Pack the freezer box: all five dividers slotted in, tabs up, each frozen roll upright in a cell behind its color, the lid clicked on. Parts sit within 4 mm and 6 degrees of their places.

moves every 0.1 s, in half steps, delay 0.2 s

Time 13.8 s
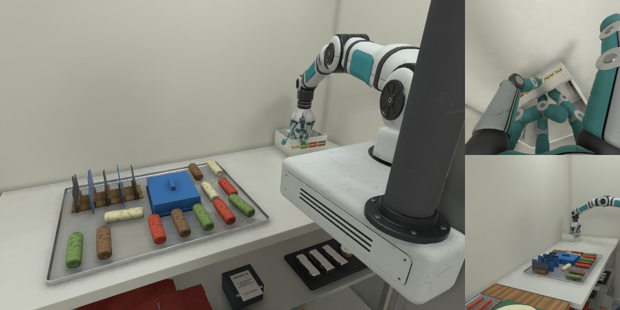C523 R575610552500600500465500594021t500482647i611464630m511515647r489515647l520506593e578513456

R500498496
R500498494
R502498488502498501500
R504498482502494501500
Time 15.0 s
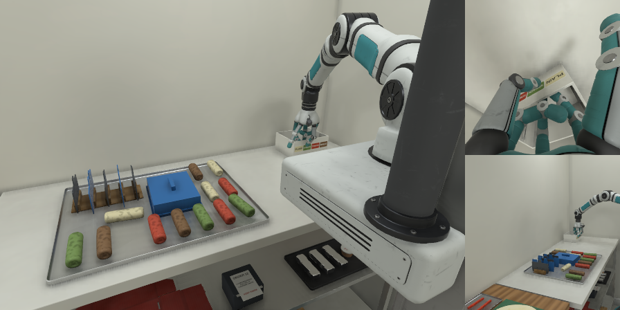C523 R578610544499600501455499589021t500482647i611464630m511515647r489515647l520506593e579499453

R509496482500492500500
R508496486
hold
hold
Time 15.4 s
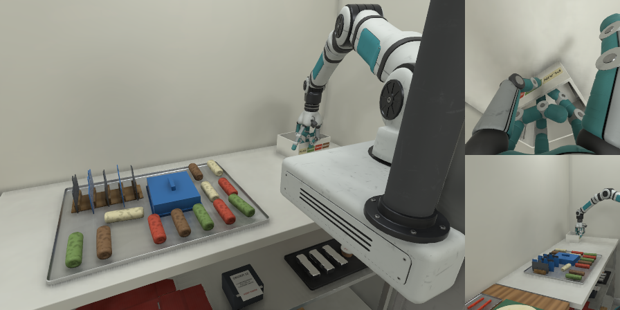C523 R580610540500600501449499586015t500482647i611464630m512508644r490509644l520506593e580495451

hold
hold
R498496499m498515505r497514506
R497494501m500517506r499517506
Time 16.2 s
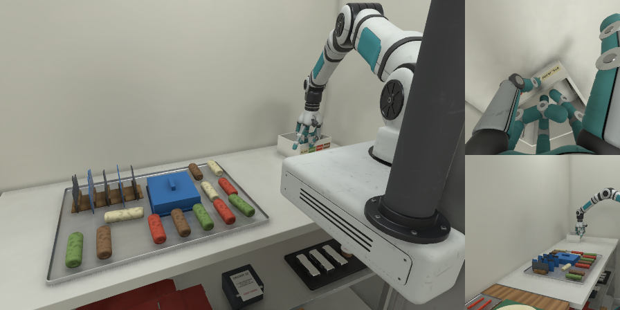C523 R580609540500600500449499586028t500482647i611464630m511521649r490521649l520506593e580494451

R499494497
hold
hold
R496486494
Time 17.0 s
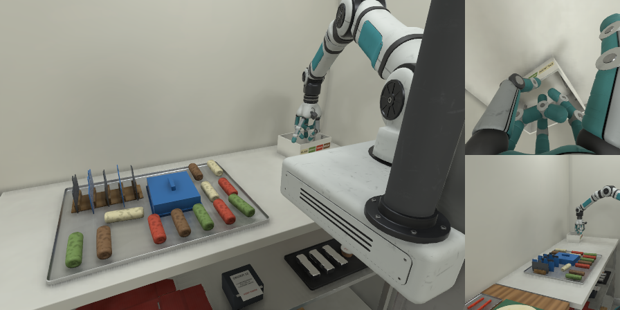C523 R577600539501600501447499585021t500482647i611464630m510515647r489515647l520506593e579489449

R391486444504474495500
R383490441504472495500
R383490441504470495500
R383490441504470495500
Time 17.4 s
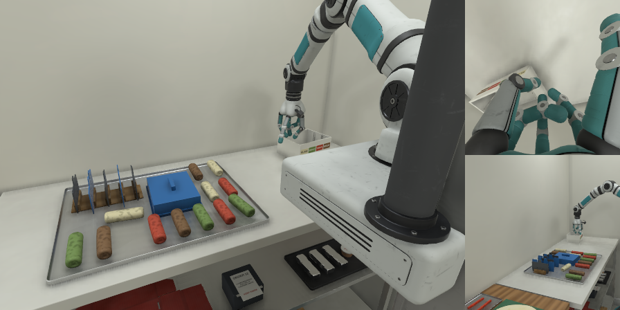C523 R556596529504600505432499574021t500482647i611464630m510515647r489515647l520506593e569479442

R384492439504472495500
R384492439506472496500
R383492441505470498500
R385492442505470498500
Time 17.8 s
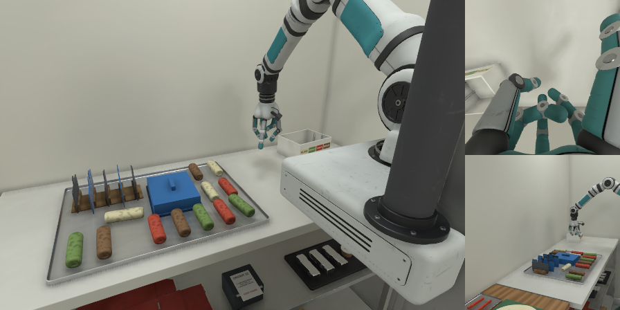C523 R529595516507599510418500557021t500482647i611464630m510515647r489515647l520506593e557472435

R385490442505472498500
R386490440507472498500
R386492440507472498500
R388492441506470500500
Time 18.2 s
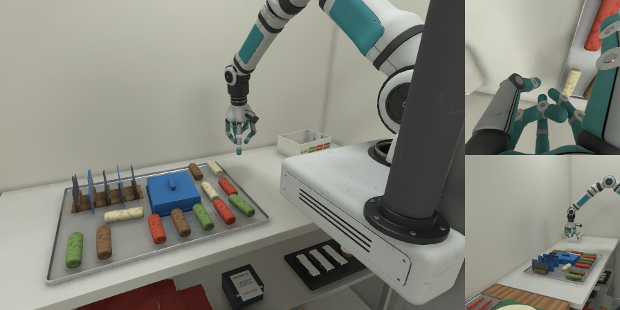C523 R503593504506599516407500537021t500482647i611464630m510515647r489515647l520506593e545469426

R387492443506470500500
R387492443506472500500
R387490443506472500500
R388490441506470500500
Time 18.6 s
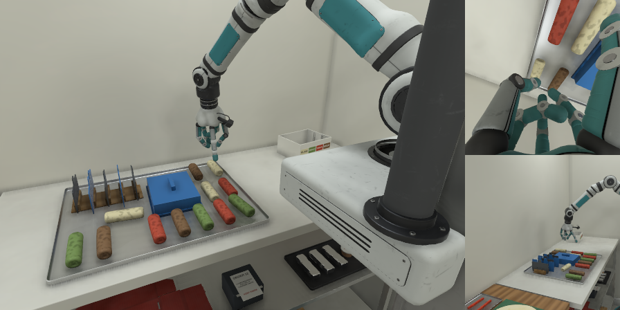C523 R476592491503597522401500515021t500482647i611464630m510515647r489515647l520506593e534470419

R386490440508470501500
R385492442508472501500
R387492443506472502500
R387490443506470502500
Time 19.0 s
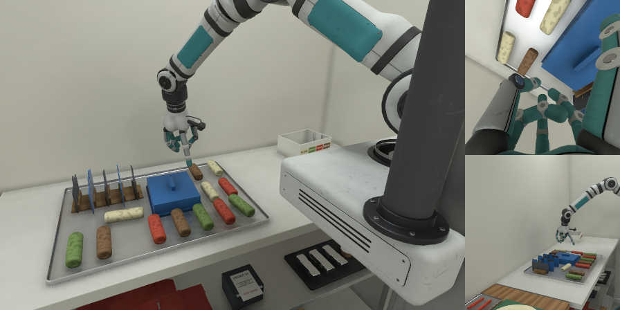C523 R450590478498596528400500492021t500482647i611464630m510515647r489515647l520506593e523474411

R388490441507470503500
R393496443507472505500
R398502447507476505500
R416514458505482504500
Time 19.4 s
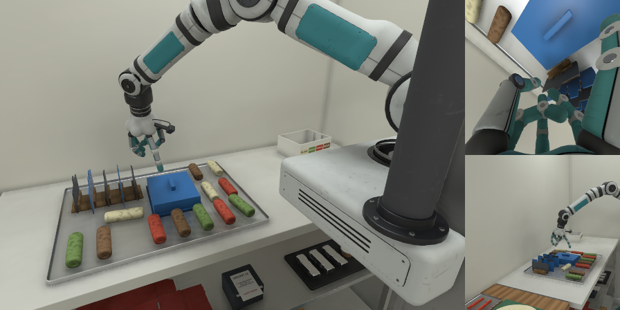C523 R427589467492595531404501473021t500482647i611464630m510515647r489515647l520506593e512482405

R435528467503488503500
R459532478501494503500
R479526488
R492514493
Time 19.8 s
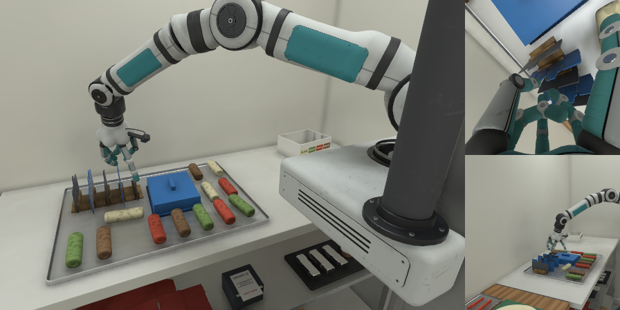C523 R406593457486593533409500459021t500482647i611464630m510515647r489515647l520506593e504495401

hold
hold
R504496500500500500500
hold
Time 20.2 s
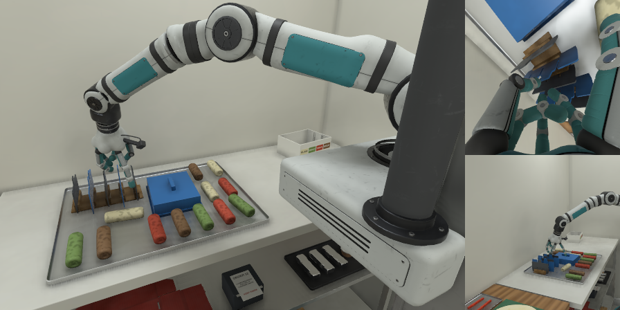C523 R404596456485593533409500459021t500482647i611464630m510515647r489515647l520506593e502500400

hold
R504504501
R506510502
R506518502
R506522500
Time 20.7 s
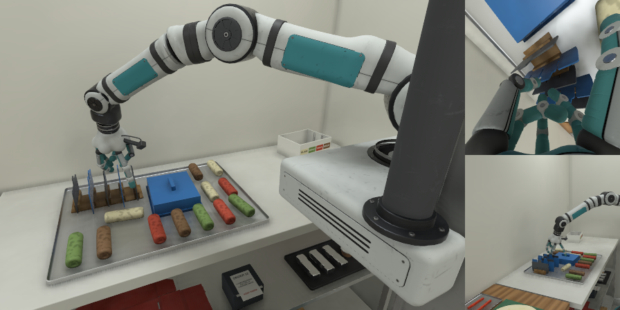C523 R404597456485593533409500459021t500482647i611464630m510515647r489515647l520506593e501500400

R506526500
R504522500
R503516499
R503508499
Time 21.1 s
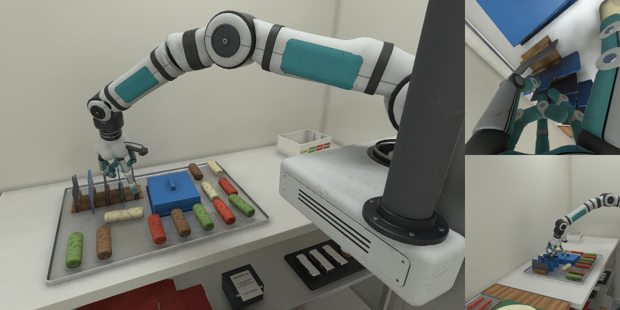C523 R405603457486593533409500459021t500482647i611464630m510515647r489515647l520506593e501503401

hold
R504498500
hold
hold
hold
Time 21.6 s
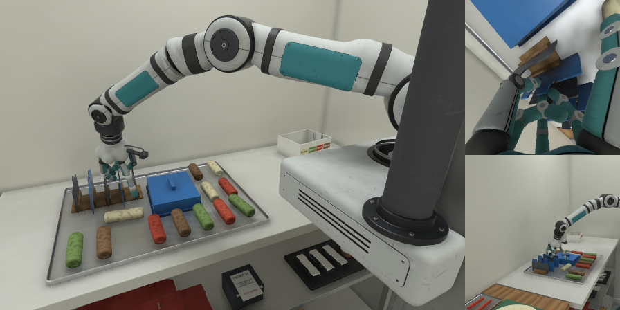C523 R404605457485593533409500459021t500482647i611464630m510515647r489515647l520506593e500505401

hold
R505496498
hold
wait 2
Rt500510500m497495500r504495500
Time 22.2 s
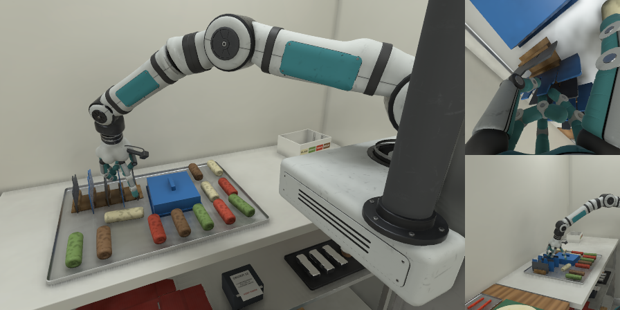C523 R405605457485593533409500459021t500482647i611464630m510515647r489515647l520506593e501504401

hold
Rt500512498m496495500r504495500
Rm495493498r505494498
Rt500504498m495493497r505493497
